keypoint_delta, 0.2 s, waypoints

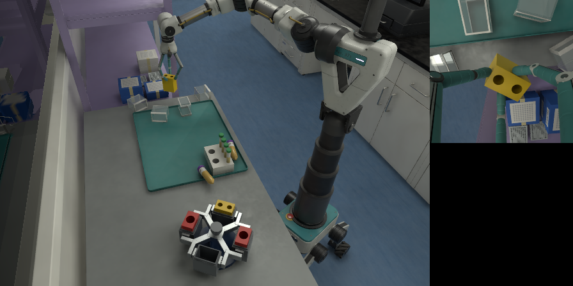R -224 894 1524, -1 100 0, -94 -1 33, 39, tips 0 -24 198, 23 13 199, -24 13 199. Base. Camera 1054, 1 66 75, 100 -1 0

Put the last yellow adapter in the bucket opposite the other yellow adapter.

R500484500486500505515501495t500515496i475488491m525488492 B500500500
